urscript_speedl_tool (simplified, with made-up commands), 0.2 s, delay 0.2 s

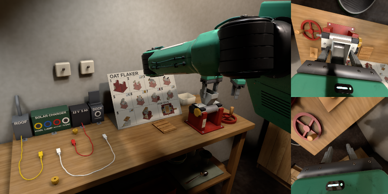R 583 492 1200, 0 100 1, 2 -1 100, 46. L 350 410 1001, -1 100 0, -87 0 -49, 66. Base. Camera 1447, 1 40 92, 100 -3 0

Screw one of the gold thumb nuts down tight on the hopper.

right: speedl(in_tool([0.000, 0.000, 0.000, 0.00, 0.00, 0.00]), a=5)
right: rq_move(149)
left: speedl(in_tool([0.003, 0.046, -0.141, 0.02, -0.02, -0.09]), a=5)
left: rq_move(103)
set_base([0.000, 0.000, 0.00])
